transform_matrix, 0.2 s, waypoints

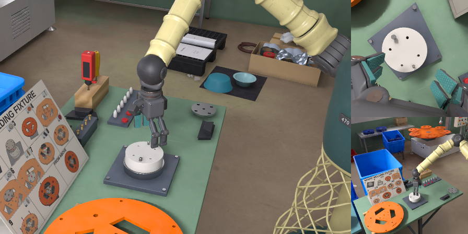R 759 -263 117, -3 0 -100, 1 -100 0, 112. Base. Camera 1308 813 911, -44 -74 -51, -88 46 9
matrix: 0.999 0.011 -0.035 0.759 0.011 -1.000 0.004 -0.263 -0.035 -0.004 -0.999 0.117; gripper: 0.112
base: 0.000 0.000 0.000

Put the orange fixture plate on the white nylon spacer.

matrix: 0.988 -0.155 -0.021 0.762 -0.154 -0.988 0.010 -0.258 -0.023 -0.006 -1.000 0.119
base: 0.000 0.000 0.001
